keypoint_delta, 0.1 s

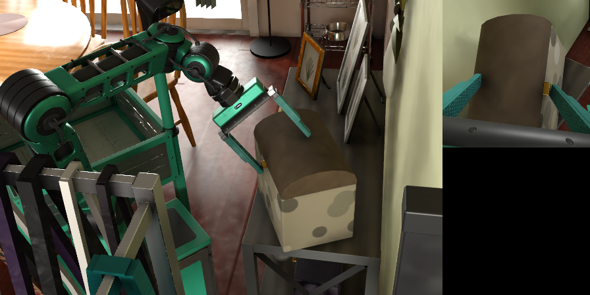R 57 844 1029, 59 78 -20, -80 57 -17, 128. Camera 1047, -6 62 78, 100 10 0

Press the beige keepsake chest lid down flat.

R498507500501500501501500501
